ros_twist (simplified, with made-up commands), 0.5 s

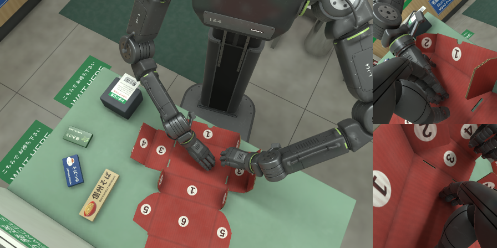R 378 -11 6, 1 -1 -100, 33 94 -1, 81, tips 12 -17 99, 18 98 98, 4 99 96, -11 101 96, -24 97 79. L 389 105 96, -2 -3 -100, 23 97 -3, 23, tips 13 -22 104, 18 -57 105, 5 -58 105, -11 -56 102, -24 -59 92. Base. Camera 687 18 1080, -36 -10 -93, -29 96 1

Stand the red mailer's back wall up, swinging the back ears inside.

right_twist: {linear: {x: 0.000, y: 0.000, z: 0.000}, angular: {x: 0.00, y: 0.00, z: 0.00}}
right_gripper: {position: 0.081}
right_thumb: {thumb_x: 0.000, thumb_y: 0.000, thumb_z: 0.000}
right_index: {index_x: 0.000, index_y: 0.000, index_z: 0.000}
right_middle: {middle_x: 0.000, middle_y: 0.000, middle_z: 0.000}
right_ring: {ring_x: 0.000, ring_y: 0.000, ring_z: 0.000}
right_little: {little_x: 0.000, little_y: 0.000, little_z: 0.000}
left_twist: {linear: {x: 0.192, y: 0.020, z: -0.001}, angular: {x: 0.04, y: -0.03, z: 0.42}}
left_gripper: {position: 0.025}
left_thumb: {thumb_x: 0.000, thumb_y: 0.000, thumb_z: 0.000}
left_index: {index_x: 0.000, index_y: 0.002, index_z: 0.000}
left_middle: {middle_x: -0.003, middle_y: 0.002, middle_z: 0.000}
left_ring: {ring_x: 0.000, ring_y: 0.001, ring_z: 0.000}
left_little: {little_x: 0.000, little_y: 0.000, little_z: -0.001}
cmd_vel: {linear: {x: 0.000, y: 0.000}, angular: {z: 0.000}}
